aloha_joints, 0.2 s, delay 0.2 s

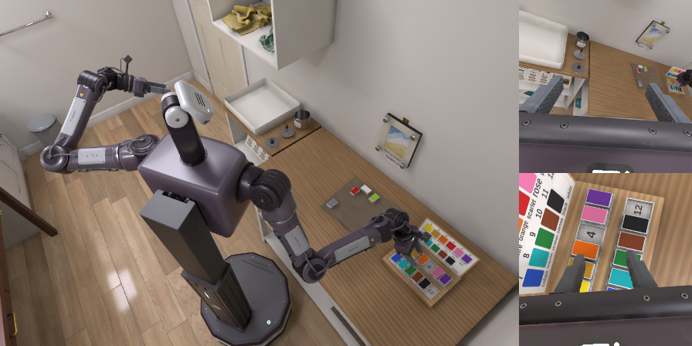R joints -19 27 42 88 -4 -76 -107, 252 -711 85, -13 -55 -83, -97 23 0, 54. L joints 87 121 -56 121 -53 54 -78, 371 367 543, 57 -66 -48, -56 -75 36, 110. Torso joints 809. Base. Camera -377 -484 1260, 53 34 -78, 41 -90 -11
[1.524, 2.115, -0.985, 2.106, -0.933, 0.945, -1.355, 1.00, -0.338, 0.466, 0.729, 1.533, -0.062, -1.333, -1.870, 0.49, 0.809, 0.000, 0.000, 0.000]

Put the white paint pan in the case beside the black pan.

[1.525, 2.116, -0.986, 2.107, -0.933, 0.946, -1.356, 1.00, -0.317, 0.455, 0.535, 1.658, -0.097, -1.269, -1.981, 0.49, 0.809, 0.000, 0.000, 0.000]
